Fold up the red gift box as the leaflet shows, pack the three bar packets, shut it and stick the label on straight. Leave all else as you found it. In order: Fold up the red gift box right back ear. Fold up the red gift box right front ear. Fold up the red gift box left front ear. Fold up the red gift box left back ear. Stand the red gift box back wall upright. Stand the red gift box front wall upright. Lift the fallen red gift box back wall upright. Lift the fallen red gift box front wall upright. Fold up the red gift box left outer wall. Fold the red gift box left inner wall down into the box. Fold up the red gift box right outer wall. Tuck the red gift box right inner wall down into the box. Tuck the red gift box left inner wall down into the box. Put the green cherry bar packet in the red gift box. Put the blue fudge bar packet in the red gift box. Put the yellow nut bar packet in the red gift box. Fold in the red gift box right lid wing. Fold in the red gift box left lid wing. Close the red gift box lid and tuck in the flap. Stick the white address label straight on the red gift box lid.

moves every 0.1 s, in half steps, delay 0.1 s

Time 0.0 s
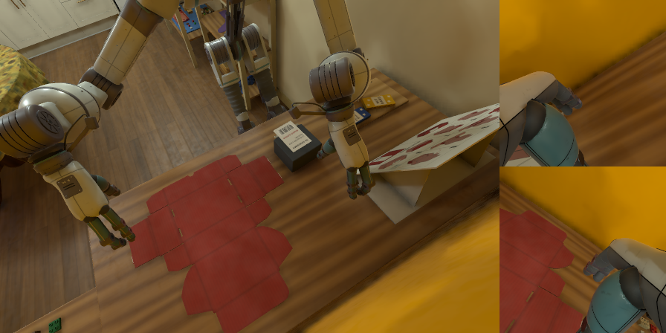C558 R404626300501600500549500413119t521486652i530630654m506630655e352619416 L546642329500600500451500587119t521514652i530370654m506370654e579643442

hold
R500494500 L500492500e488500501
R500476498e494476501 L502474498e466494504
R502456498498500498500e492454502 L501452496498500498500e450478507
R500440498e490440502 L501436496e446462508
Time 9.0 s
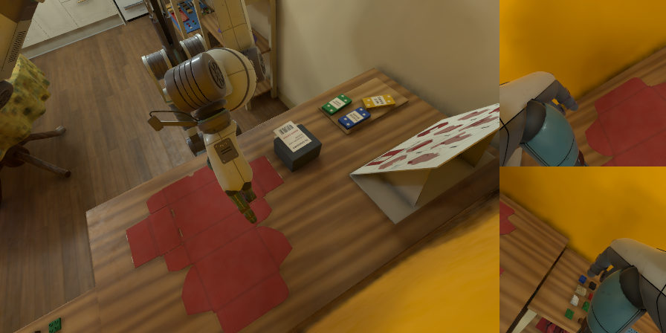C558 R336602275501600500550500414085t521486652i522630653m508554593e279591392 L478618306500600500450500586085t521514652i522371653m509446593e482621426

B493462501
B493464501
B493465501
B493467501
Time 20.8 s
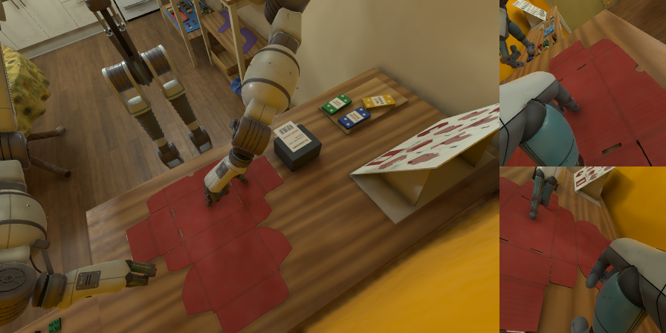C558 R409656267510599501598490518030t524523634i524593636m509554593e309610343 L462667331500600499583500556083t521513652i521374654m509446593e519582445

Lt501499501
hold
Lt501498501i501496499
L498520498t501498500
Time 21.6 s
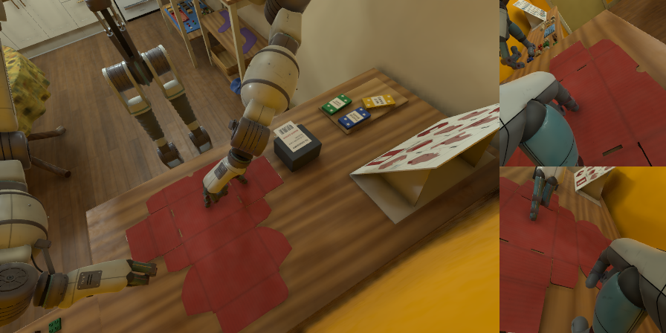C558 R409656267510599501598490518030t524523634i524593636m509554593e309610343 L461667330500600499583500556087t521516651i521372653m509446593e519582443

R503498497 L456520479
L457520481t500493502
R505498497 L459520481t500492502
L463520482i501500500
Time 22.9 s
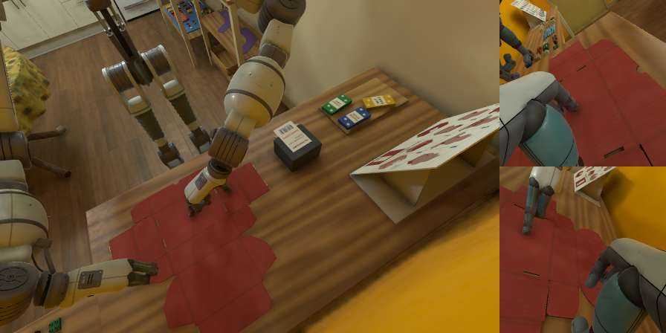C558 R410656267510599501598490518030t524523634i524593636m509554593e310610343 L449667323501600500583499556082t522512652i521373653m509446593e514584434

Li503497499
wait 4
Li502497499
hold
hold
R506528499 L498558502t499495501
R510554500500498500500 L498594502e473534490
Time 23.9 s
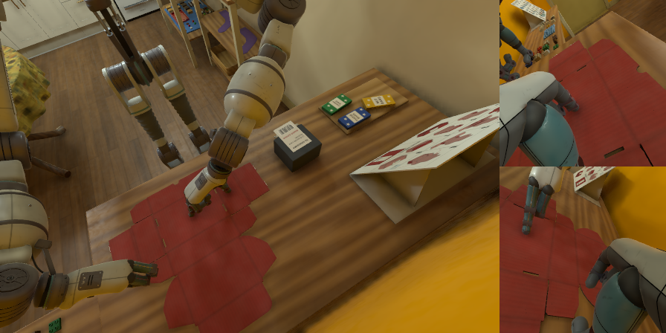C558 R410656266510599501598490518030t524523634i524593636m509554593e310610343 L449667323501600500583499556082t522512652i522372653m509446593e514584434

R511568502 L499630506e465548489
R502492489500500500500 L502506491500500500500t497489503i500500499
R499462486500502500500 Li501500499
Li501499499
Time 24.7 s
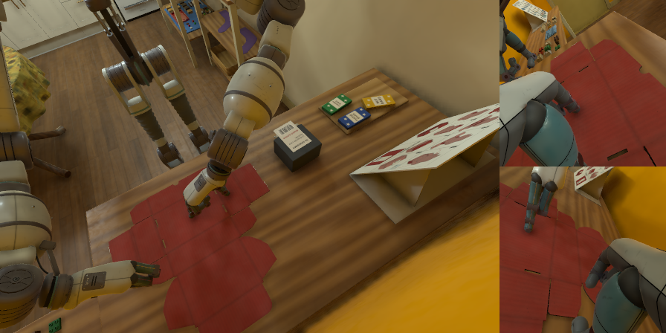C558 R411658266510599501598490518030t524523634i524593636m509554593e311610343 L448666321501600499583500557077t520508653i522376654m509446593e513584433

R507564503502498500500 L500522500i499489495
R505564505 L500528502t500499500i499489495
R504542501 L501530504t500497501
R502522500 L503530503i500492496
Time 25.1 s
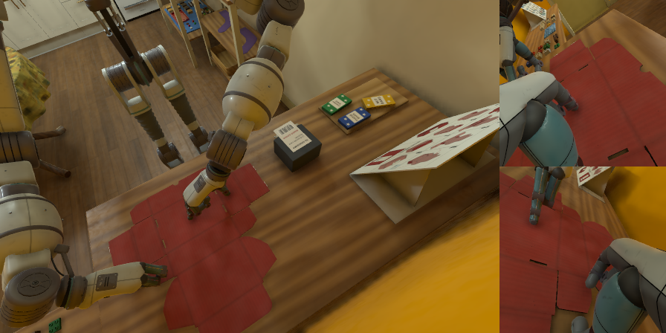C558 R412667267511599502598489518030t524523634i524593636m509554593e314612344 L448667321502600499582498557081t521509652i521370653m509446593e513584433

R502512500 L503530503t500498500
Lt501498500i501492496
hold
hold
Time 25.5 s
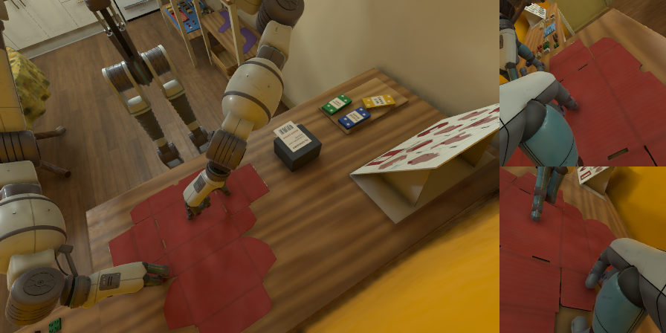C558 R412669267511599502598489518030t524523634i524593636m509554593e314612345 L448667321503600500582498557081t521509652i521369652m509446593e512584432

Li501493497
R503502495 Lt501498501
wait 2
R503502497 Li501494497
Lt502498501i501494497
Li501494497
Lt502497501
Lt502498500
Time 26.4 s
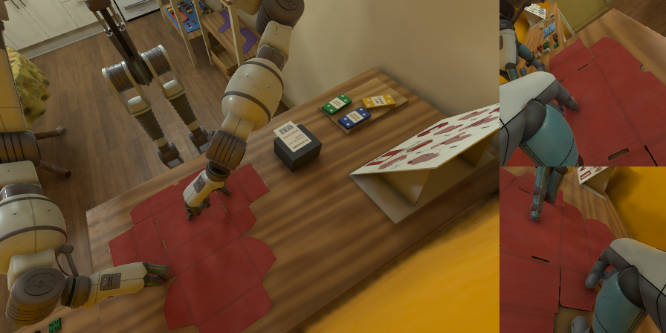C558 R412669267511599502598489518030t524523634i524593636m509554593e314612345 L448667320503600500582498556081t522509652i521369652m509446593e512584432

R502506498
R502514498
R502518498
Rt500500501 L501530504
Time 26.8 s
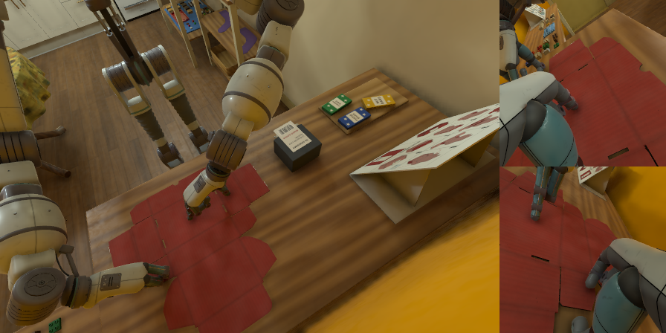C558 R412670267511599502598489518030t524523634i524593636m509554593e314612345 L448667320503600500583498556081t522509652i522369652m509446593e512584432

hold
Li501495497
Rt500499502
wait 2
Rt500498502 Lt503498501i501495498
R503514497
R507510496
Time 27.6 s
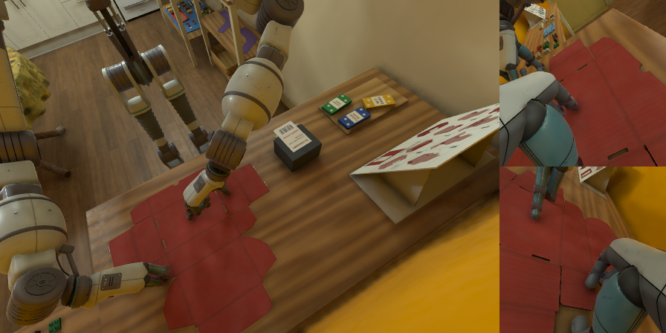C558 R412670267510600501598490518029t524524634i524593636m509554593e315612345 L448667321503600499583498556081t521509652i521369652m509446593e512584432

R512510497t500498503 Li501495498
R517510502 Lt503498500
R520510506t499499502 Lt504498500i502496498
R521512510
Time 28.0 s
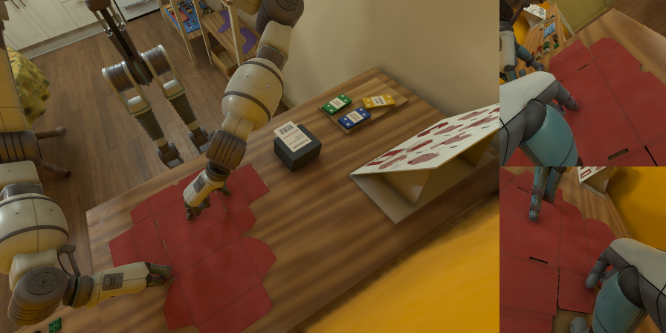C558 R414669267510600501598490518031t524522635i524593636m509554593e315612344 L448667320503600499583498556081t521509652i521369652m509446593e512584432

R521512510t500500501
R521514510 Li501496498
R518514506t501500501
R513514505t502501500
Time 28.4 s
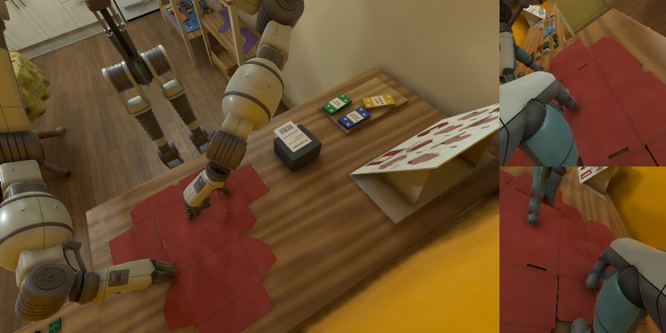C558 R417669269510600501598490518032t522521636i524593636m509554593e317613345 L448667320503600499583498556081t522509652i522369652m509446593e512584432

hold
Rt503503499
hold
R511514504t504504499
hold
Rt504504499
Rt504505498
hold
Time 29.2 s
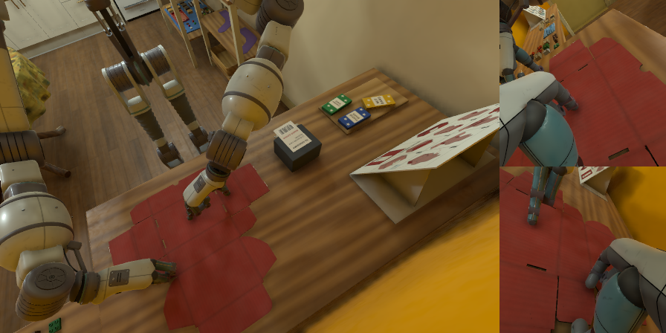C558 R417669269510600501598490519032t523521636i524593636m509554593e317613345 L448667320503600499583498556082t522510652i522370652m509446593e512584432

hold
R511508504t505505498 Lt502497501
R511504504 Li501494497
R511500504
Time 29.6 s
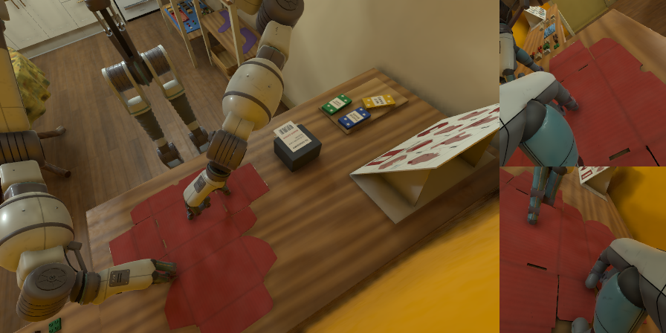C558 R417669269510600501598490519031t523522635i524593636m509554593e317613345 L448667320502600499583499556082t523511651i522371653m509446593e512584433

R511496504 Lt501496501
R511494502t505505498 Li500493497
R509494502 Lt500496501
R511490504501500496500t504506498
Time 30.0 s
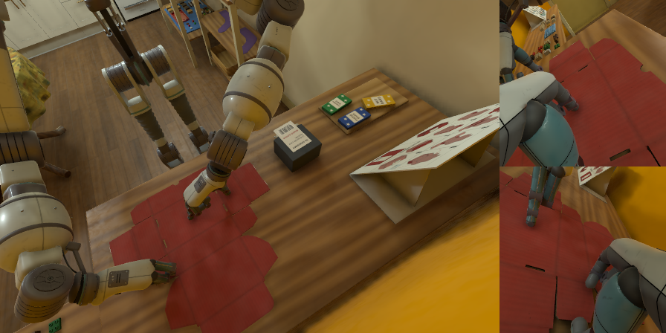C558 R417668268511599501598489519031t524522635i524593636m509554593e317612345 L449667320502600499583499556083t523512651i522371653m509446593e513584433

R514484507502500491500 Li500492496
R519476512504502489500 Lt499496501
R524470515504502489500 Li501492496
R533466521504502491500t503506498 Lt498495501i501492496
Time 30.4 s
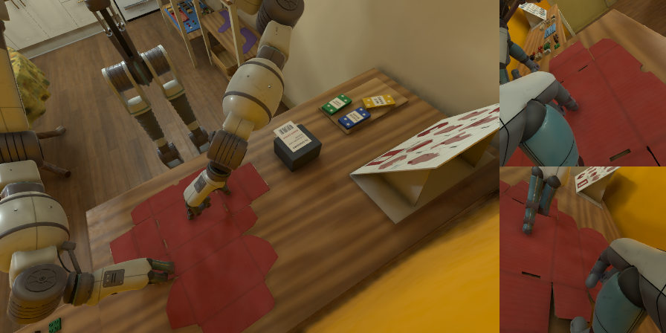C558 R418663269515599502597485519031t524522635i524593636m509554593e316612345 L449667320502600499583499556084t523512651i521371653m509446593e513584433

R541470526505502493500
R549478528503502495500
R554490529 Li501492496
R556502531t502501502 Lt498495500i502492496
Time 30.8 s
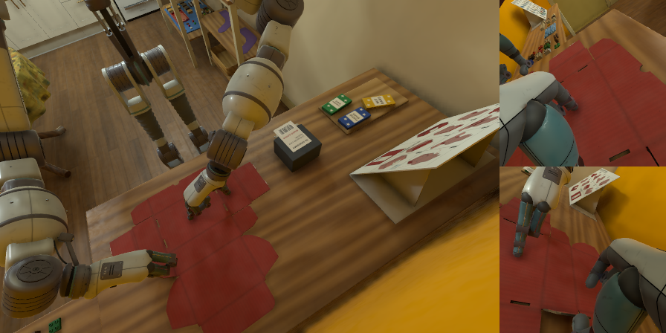C558 R425654273520598503596480519027t525526632i524593636m509554593e317613345 L449667321502600499582499557084t522512651i521370652m509446593e512584433

R556514531t501498503
R552528529t500496503
R546540524t499494504 Li502494497
R539548520t498495502 L498530502499502504500t498496501
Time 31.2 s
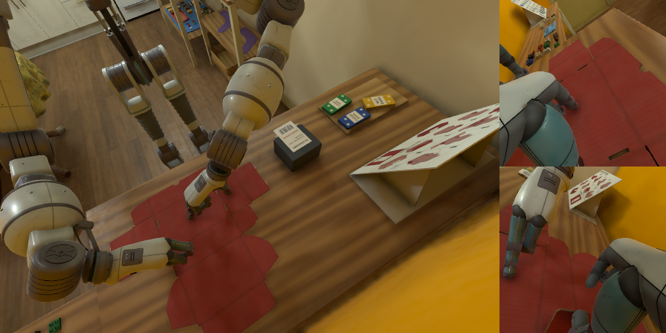C558 R435655279520598504596480519025t527528633i524593636m509554593e322615347 L449667321503600500582498557084t522511651i521368652m509446593e513584433

R532548513500500498500t498496501
R521548510t498497501 Li502494497
R512544506 Lt497495501
R504528499t499499500
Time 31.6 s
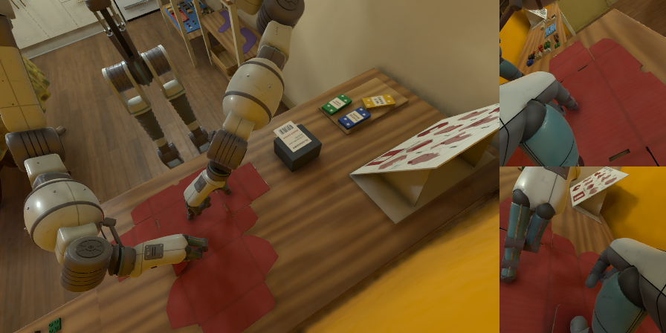C558 R442663283520598504596479519031t525523635i524593636m509554593e327618350 L449667321502600500582499557084t522512651i521369652m509446593e513584433

Li502494497
R502508498 Li502494497
R502502498 Li502494497
R497476495 Li502494497
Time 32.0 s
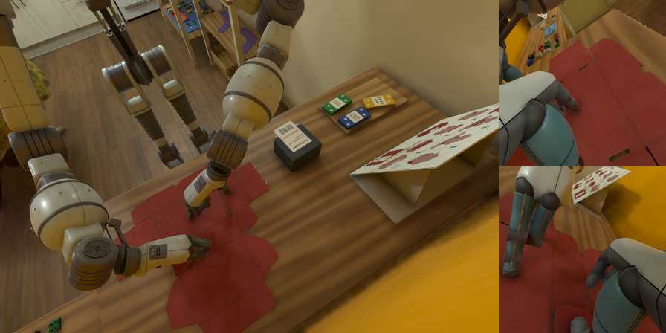C558 R442666283521598503596479518031t524522635i524593636m509554593e328618351 L449667321502600500582499557084t522512651i521369652m509446593e513584433

R488446490 Lt497495501i502494497
R470430478t500501500 Li502494497
R448434471 Lt496495501i502494497
R427446477502500502500
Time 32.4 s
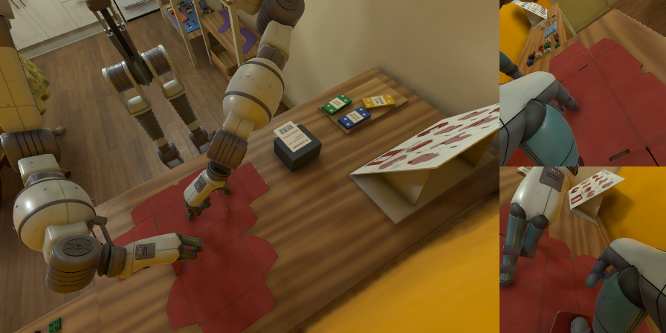C558 R438655281521598503596479518031t524522635i524593636m509554593e324616349 L449667321502600500582499557084t522512651i521369652m509446593e513584433

R411460497
R406488529501500504500
R406514558499498506500 Lt496494501
R407528572500498508500
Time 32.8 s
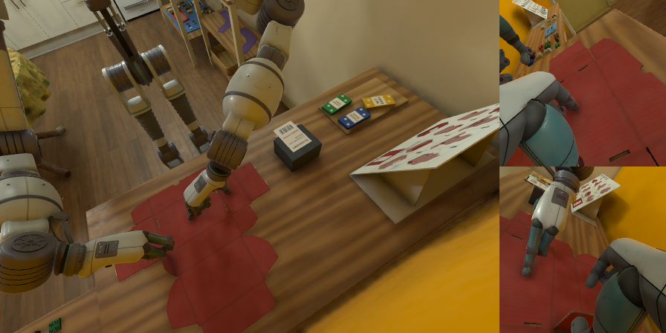C558 R420648283519598503596481518030t524523635i524593636m509554593e310615349 L448667321502600500582499557084t522512651i521370652m509446593e513584433

R408530574502500508500
R408530574502500508500
R408532574502500508500
R411536571502498508500e410496565
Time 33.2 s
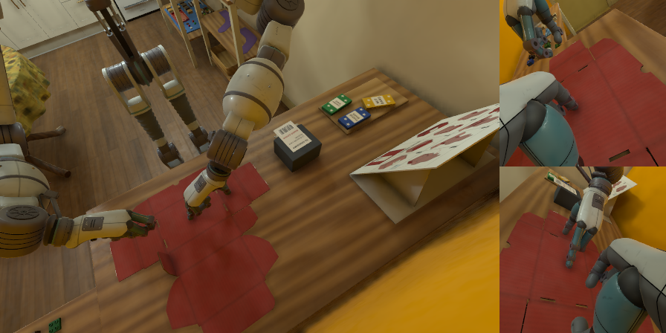C558 R401653298514599502597486518030t524523635i524593636m509554593e289617360 L449667321502600500582499557084t522512651i521370652m509446593e513584433

R422544563501498506500
R450562542
R478574519
R497568505500500502500 L500530502
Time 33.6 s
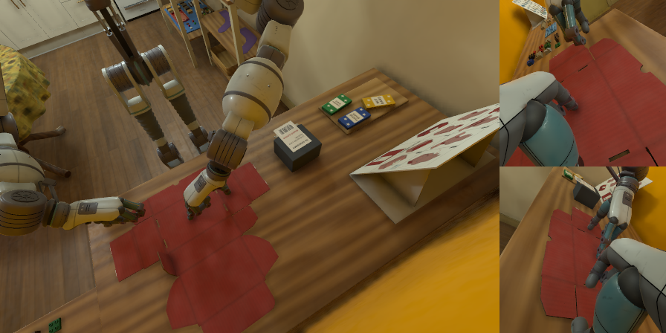C558 R387663310511599502598489519030t524523635i524593636m509554593e274616373 L448667321502600499582499558084t521512651i521370652m509446593e512584433

R504548499
R511526502
R515512505 Li502494497
R521510510502500500500 Li502494497
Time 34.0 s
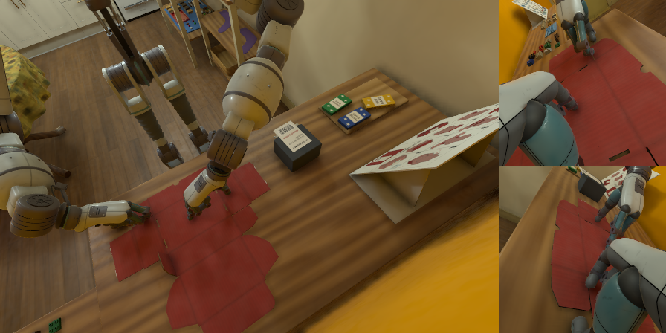C558 R388670310510599501598490519030t524523634i524593636m509554593e275618375 L449667321502600499582499557084t522512651i521370652m509446593e512584433

R521510510 Lt496494501
R521510510
R518510508
R515510505t502500500
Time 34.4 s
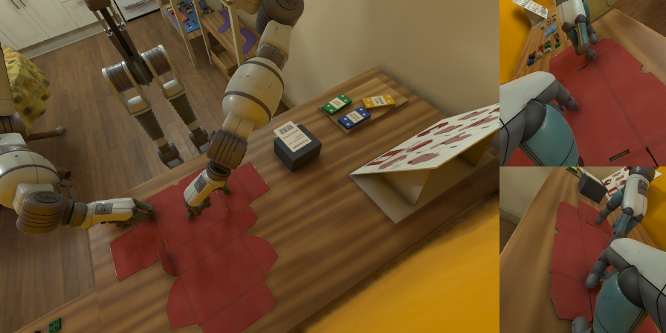C558 R391670312510600501598490519031t523523635i524593636m509554593e276619375 L449667321502600500582499557084t522512651i521370652m509446593e512584433

hold
Lt496494501
Rt503502500
hold
Rt503503500
hold
Rt504504500
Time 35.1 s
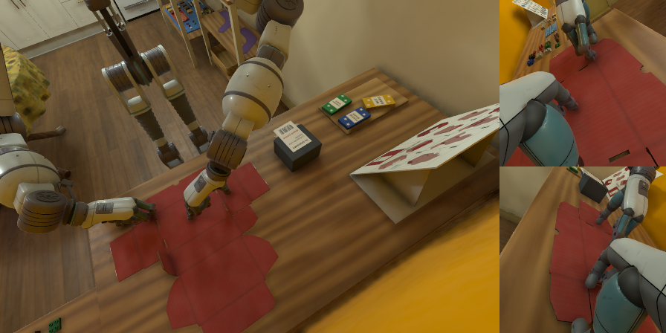C558 R391669312509600501598491519032t523521635i524593636m509554593e277619375 L448667321502600499582499558084t521512651i521370652m509446593e512584433

hold
Rt504504499
Rt504505499 Li503493497
R511508504
R511504504t504505499
R511500504
R511498504502500498500
R511494502t503506498
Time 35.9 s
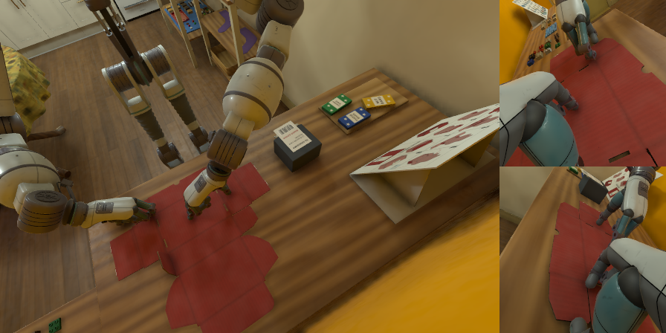C558 R392669312510600501598490520032t525521636i524593636m509554593e277619374 L449667321502600499582499557085t521513651i522370652m509446593e512584433

R510490500
R513484501503502495500t501507497 Li501493497
R515478505504500491500t500507497
R523468509503500487500 Lt498494501
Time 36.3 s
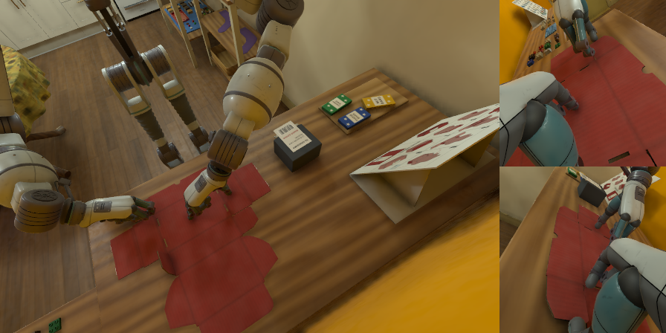C558 R392666313512599502597488520032t527522636i524593636m509554593e276619374 L449667321502600499582499557085t519513651i522370652m509446593e512584433

R527464512503500487500t499507497
R535462519504502489500t499507497e513512511 Lt501493502i501494497
R535462519503500493500t498499500 Lt502494502i501494497
R540468524501494496500t498496502 Lt503494501
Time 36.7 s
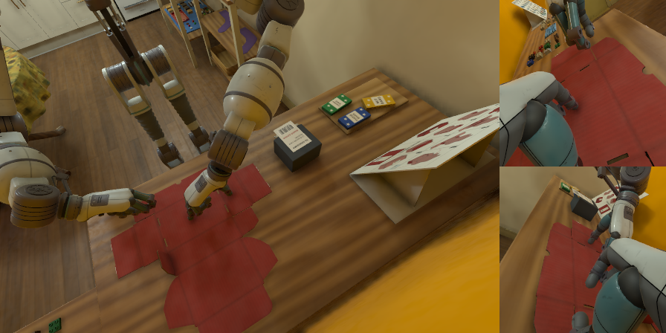C558 R398658316520598504596480520025t526528633i524593636m509554593e277620375 L449667321502600499582499557086t518513651i522369652m509446593e512584433

R543480527502488500500t499495502 Li501495497
R548494530502486500500 Lt504494501
R550506530500484500500 Lt505494502
R548522530500484500500
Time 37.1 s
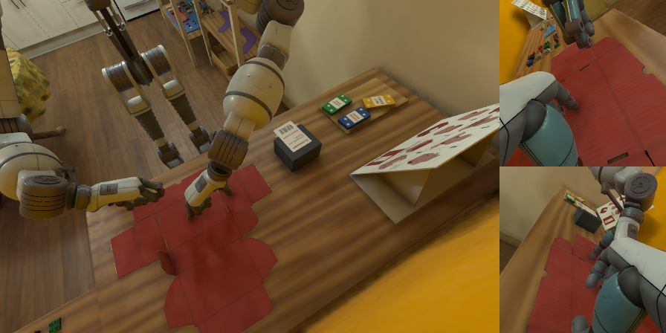C558 R406654322520598505594479527030t524523635i524593636m509554593e282621373 L449667321502600499583499556086t518513650i522369652m509446593e512584433

R543530527502484500500 Lt506494502
R536542523502486500500 Li501495497
R528546516500488500500
R519546510 Lt507494502
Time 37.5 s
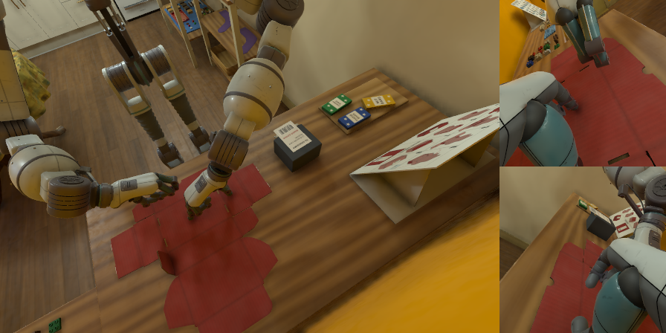C558 R415660328520598508591479537030t524523635i524593636m509554593e289623372 L449667320502600499583499556086t519514650i522369652m509446593e512584433

R510540506
R504524501 Lt507494502
Lt507494502
Lt508494502
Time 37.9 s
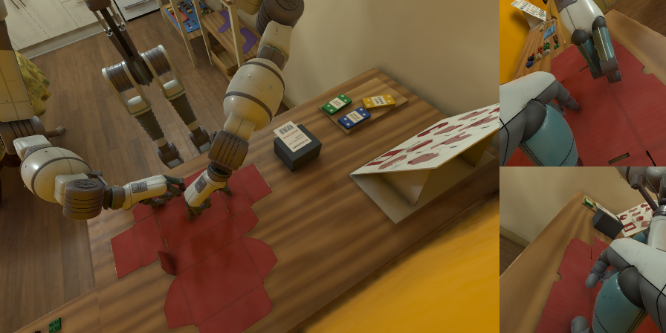C558 R416667329519598508590479539030t524523635i524593636m509554593e292625373 L449667320502600499583499556086t519514651i522370652m509446593e512584433

R500494498
R492466493e495496495 Li500495497
R484436485 Lt508494502
R470424468
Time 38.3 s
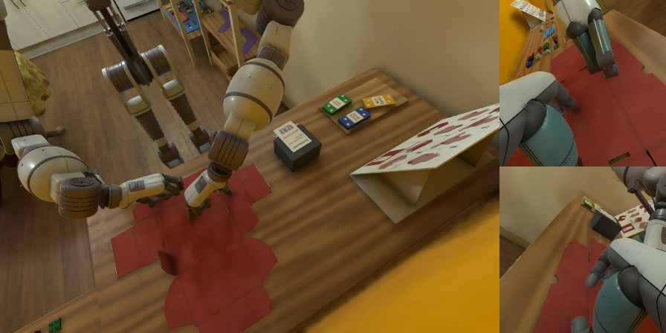C558 R415662328519598507590479539030t524523635i524593636m509554593e291624373 L449667320502600499583499555086t520514651i522370652m509446593e512584433

R462428449497500503500 Lt509494501
R465432426491502506500
R478434411488502509500
R487434405486502511500
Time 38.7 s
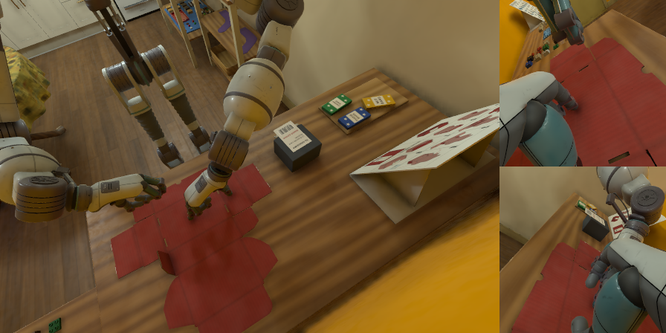C558 R409647317517598503591483539030t524523635i524593636m509554593e287619365 L449667320502600499583499555085t520513651i521369652m509446593e512584433

R488440410488502511500 Lt509495502
R494464444491502506500 Li501496498
R497488478
hold
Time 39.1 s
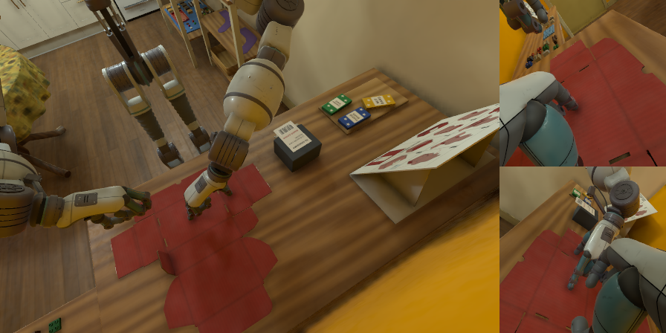C558 R406637303512599495592491539030t524523635i524593636m509554593e289612354 L449667320502600499583499555086t521514651i522370653m509446593e512584433

Li501494497
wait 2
Lt507494501
hold
Lt506494501
Lt505495501
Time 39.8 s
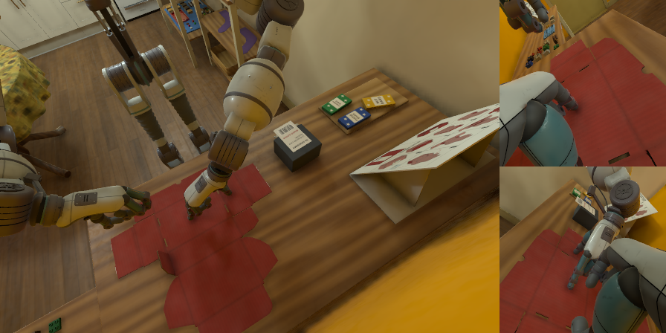C558 R406637303512599495592491539030t524523635i524593636m509554593e289612354 L449667320502600499583499556085t522513651i522369652m509446593e512584433

Lt504495501
R496510499502502500500
R468542513506514501500
R434580527511524502500e437522574 Li501496498
R416604537511530502500
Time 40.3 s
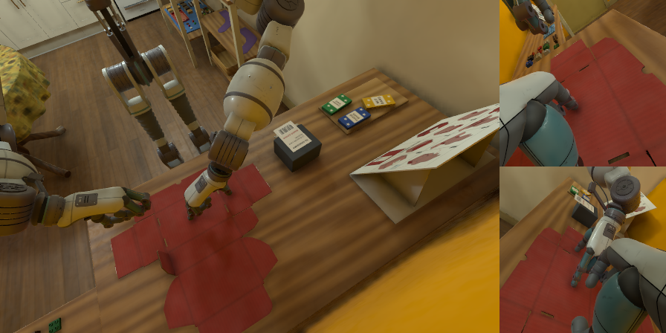C558 R403642305511599497594491533030t524523635i524593636m509554593e287612356 L449667320502600499583499556086t522513651i522369652m509446593e512584433

R423604533510528500500 Li500496498
R449600522506518501500 L497532505t504494501
R475594510504508501500
R496568501
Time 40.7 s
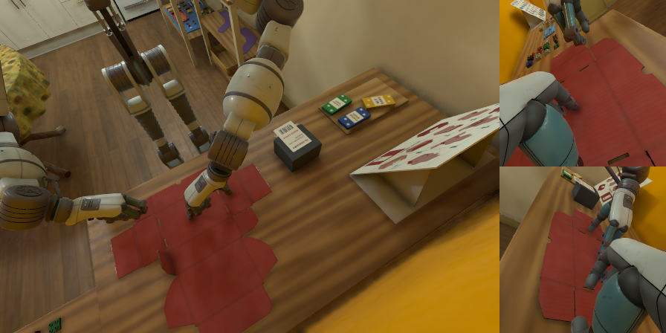C558 R389662311511599501598489517030t524523635i524593636m509554593e274616373 L449667320502600499583499556086t522513651i521369652m509446593e512584433

R502542500 Li501496498
R503522497 Li501496498
R502518500 L497534505
R502512498
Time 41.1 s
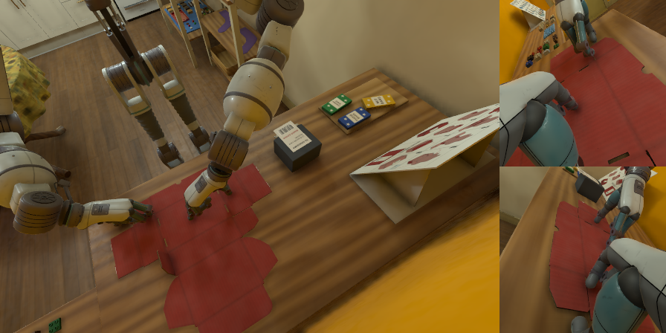C558 R389670312511599502598489517030t524523634i524593636m509554593e275618376 L449667320502600499583499556086t522513650i521369652m509446593e512584433

hold
R502510498
hold
Li501497498
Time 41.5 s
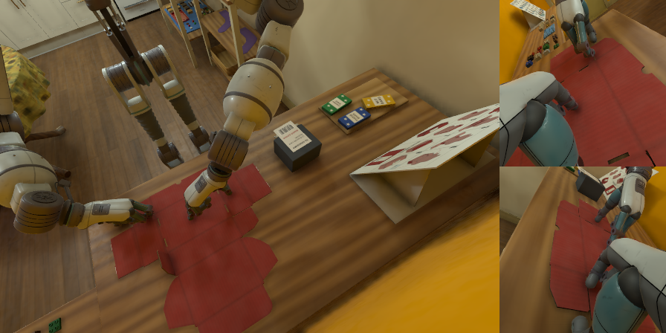C558 R389670312510599501598490516030t524523634i524593636m509554593e275618376 L449667320502600499583499556086t522514650i521369652m509446593e512584433

hold
Rt500499502
hold
R504508499
R509510502
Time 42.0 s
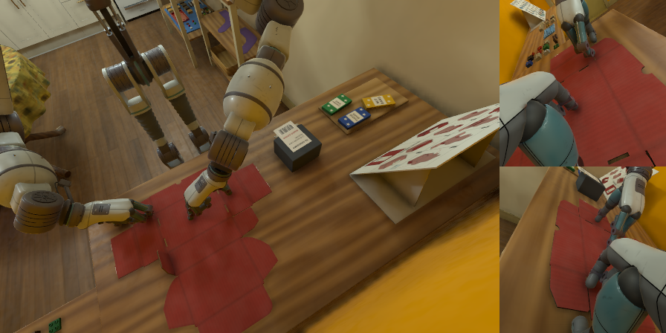C558 R389670312510600501598490516030t524523634i524593636m509554593e275618376 L449667320502600499583499556086t522514650i521369652m509446593e512584433

R516510507
R521510510 Li502497498
R523510509t501499501
R522510507
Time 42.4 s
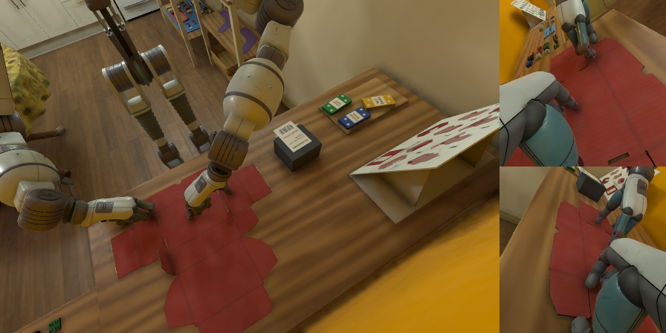C558 R391670313510600501598490517030t523523635i524593636m509554593e276619376 L449667320502600499583499556086t522514650i521369652m509446593e512584433

R520510508
Rt501500501
hold
Rt502502500
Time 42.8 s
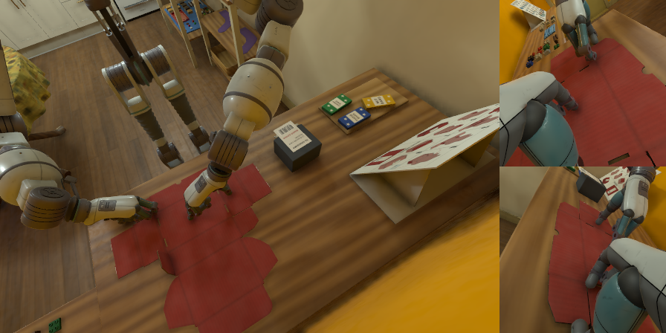C558 R393669314509600501598491517033t523520636i524593636m509554593e277619375 L449667320502600499583499556086t522514650i521370652m509446593e512584433

Rt503503500
Rt503504500
Rt503504499
Rt503505499
hold
Rt503505499
Rt503506499
Li501496498
hold
R512508506t504507498
R512504506
R512500506t504507498e507508511
R512496508
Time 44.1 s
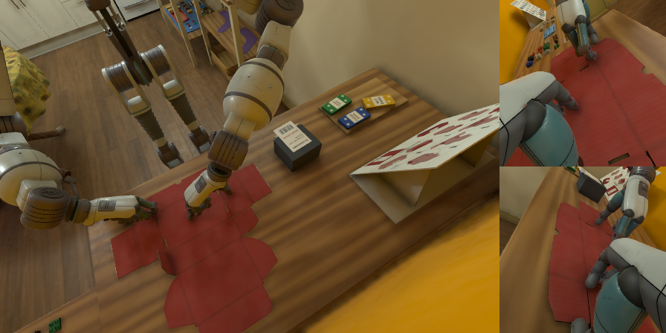C558 R393669314510600501598490517032t523521635i524593636m509554593e277619375 L449667320502600499583499556086t522514650i521370652m509446593e512584433

R512494508t504508497 Li501495498
R512492506502502498500
R514486507503502495500
R516480509502502491500t503509496
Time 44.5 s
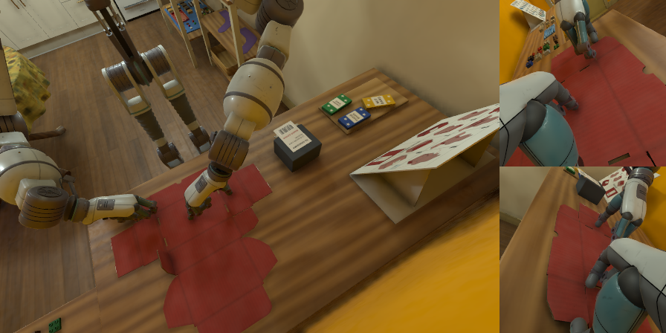C558 R393668314510599501598490517032t524521636i524593636m509554593e277620376 L449667320502600499583499556086t522514650i522370652m509446593e512584433

R523472513504502489500
R531466518503500487500
R539462520504500489500
R546468523504500491500
